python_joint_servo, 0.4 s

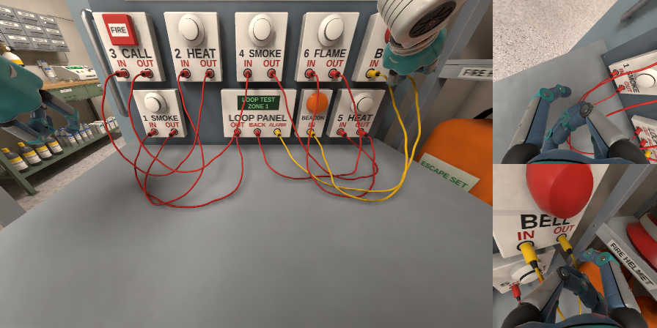R joints 111 50 -125 102 49 -84 -118, 594 -367 232, 63 -68 -38, -78 -54 -32, 0, tips 0 24 80, 17 0 124, 0 -5 96, -17 0 124. L joints 111 73 -126 137 44 -66 -57, 436 326 148, 59 23 -78, 72 29 63, 0, tips 0 -24 80, 17 0 124, 0 5 97, -17 0 124. Torso joints 471. Base. Head 0 32. Camera 166 0 246, 85 0 -53, 0 -100 0
right.servo_j([1.940, 0.871, -2.190, 1.780, 0.847, -1.470, -2.055])
right.gripper.move(0.000)
right.move_thumb(0.000, 0.024, 0.080)
right.move_index(0.017, 0.000, 0.124)
right.move_middle(0.000, -0.005, 0.096)
right.move_ring(-0.017, 0.000, 0.124)
left.servo_j([1.930, 1.268, -2.200, 2.397, 0.767, -1.161, -1.000])
left.gripper.move(0.000)
left.move_thumb(0.000, -0.024, 0.080)
left.move_index(0.017, 0.000, 0.124)
left.move_middle(0.000, 0.005, 0.097)
left.move_ring(-0.017, 0.000, 0.124)
torso.move(0.471)
base.move(0.000, 0.000, 0.000)
head.move(0.000, 0.556)

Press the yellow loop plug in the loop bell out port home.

right.servo_j([1.903, 0.854, -2.191, 1.691, 0.832, -1.418, -2.085])
right.move_thumb(0.000, 0.024, 0.084)
right.move_index(0.016, 0.000, 0.124)
right.move_middle(0.000, -0.012, 0.086)
left.move_thumb(0.000, -0.023, 0.084)
left.move_middle(0.000, 0.012, 0.086)
